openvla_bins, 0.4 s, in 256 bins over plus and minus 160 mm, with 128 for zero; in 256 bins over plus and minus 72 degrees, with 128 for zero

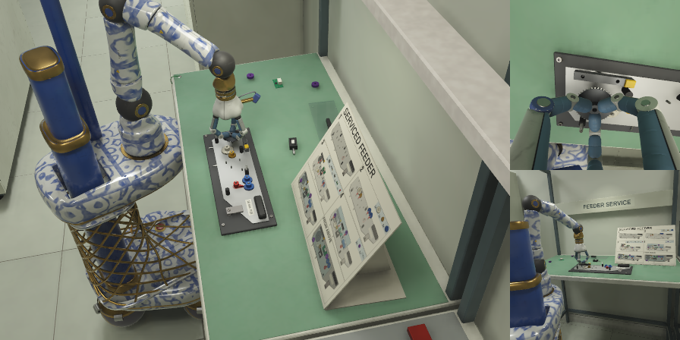R -71 -103 1693, 8 75 66, -20 66 -72, 10, tips 0 -14 131, 11 7 131, -11 6 131. Base. Camera 1093, -7 -74 -67

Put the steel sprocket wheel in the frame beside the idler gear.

128 132 132 128 128 128 0 128 128 128 128 128 128 128 128 128 128 128 128
